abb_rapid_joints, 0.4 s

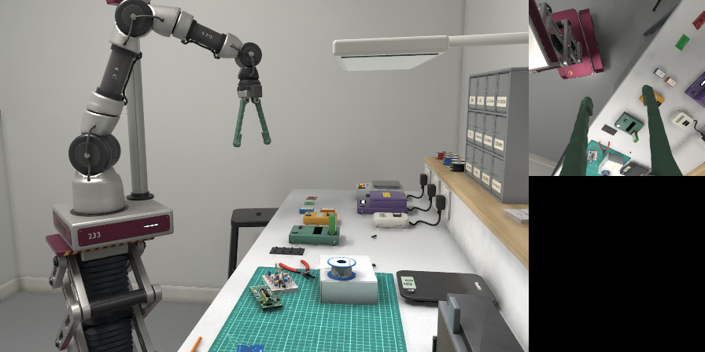R joints -56 15 12 100 -7 65 69, 244 421 250, 4 0 -100, -2 100 0, 96. Torso joints 169. Camera 1482 -359 390, -82 55 -17, 56 83 -2
MoveAbsJ [-55.9,14.6,12.0,99.7,-6.8,64.7,69.1], vmax, fine, tool0;
g_MoveTo 96.0;
Set_torso [169.3];

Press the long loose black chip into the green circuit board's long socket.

MoveAbsJ [-53.6,23.9,9.1,90.9,-12.1,61.1,64.2], vmax, fine, tool0;
